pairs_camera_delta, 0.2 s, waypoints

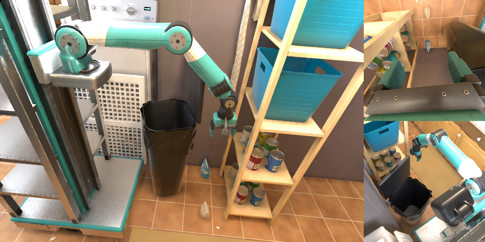R 188 55 953, 0 77 64, -100 2 -3, 88. Camera 1340, 6 -80 -59

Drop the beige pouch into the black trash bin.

position x=-1 y=+16 z=+13
